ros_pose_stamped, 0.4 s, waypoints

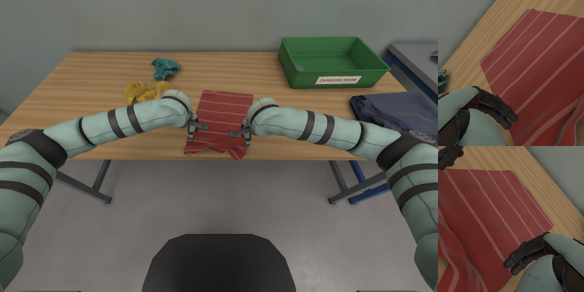R 489 -94 56, -14 0 -99, 99 5 -14, 36, tips 13 15 104, 18 63 106, 3 64 105. L 515 92 54, -15 2 -99, -98 10 15, 36, tips 13 -15 104, 17 -64 105, 3 -64 105. Base. Head 0 48. Camera 148 0 534, 55 0 -84, 0 -100 0
right_pose: {position: {x: 0.4886, y: -0.0943, z: 0.0558}, orientation: {x: -0.689, y: -0.722, z: 0.050, w: 0.050}}
right_gripper: {position: 0.0360}
right_thumb: {thumb_x: 0.0127, thumb_y: 0.0151, thumb_z: 0.1043}
right_index: {index_x: 0.0179, index_y: 0.0634, index_z: 0.1056}
right_middle: {middle_x: 0.0035, middle_y: 0.0640, middle_z: 0.1055}
left_pose: {position: {x: 0.5152, y: 0.0919, z: 0.0544}, orientation: {x: 0.669, y: -0.740, z: -0.056, w: 0.050}}
left_gripper: {position: 0.0363}
left_thumb: {thumb_x: 0.0125, thumb_y: -0.0149, thumb_z: 0.1044}
left_index: {index_x: 0.0174, index_y: -0.0638, index_z: 0.1051}
left_middle: {middle_x: 0.0035, middle_y: -0.0638, middle_z: 0.1049}
base: {forward: 0.0000, left: 0.0000, turn_left: 0.000}
head: {pan: -0.001, tilt: 0.839}

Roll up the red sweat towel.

right_pose: {position: {x: 0.5005, y: -0.0917, z: 0.0245}, orientation: {x: -0.689, y: -0.722, z: 0.051, w: 0.049}}
right_thumb: {thumb_x: 0.0128, thumb_y: 0.0144, thumb_z: 0.1048}
right_index: {index_x: 0.0179, index_y: 0.0633, index_z: 0.1057}
right_middle: {middle_x: 0.0032, middle_y: 0.0646, middle_z: 0.1054}
left_pose: {position: {x: 0.5303, y: 0.0910, z: 0.0234}, orientation: {x: 0.668, y: -0.740, z: -0.054, w: 0.048}}
left_gripper: {position: 0.0364}
left_thumb: {thumb_x: 0.0130, thumb_y: -0.0143, thumb_z: 0.1045}
left_index: {index_x: 0.0175, index_y: -0.0643, index_z: 0.1052}
left_middle: {middle_x: 0.0035, middle_y: -0.0639, middle_z: 0.1048}
base: {forward: -0.0001, left: 0.0000, turn_left: 0.000}
head: {pan: -0.002, tilt: 0.839}
